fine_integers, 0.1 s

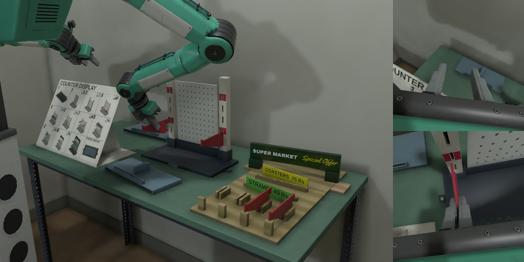R 435 -256 107, 52 -21 -83, -37 -93 0, 3. L 495 37 335, 86 1 -51, 0 -100 -1, 42. Base. Camera -771 -791 478, 92 28 -29, 29 -96 -2
43508,-25615,10707,28497,-5437,8665,293,49451,3740,33496,-27178,37,-15561,4247,0,0,0

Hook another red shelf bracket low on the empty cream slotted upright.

43883,-25769,10710,28495,-5439,8670,0,49433,3742,33514,-27170,41,-15561,4247,7,21,3
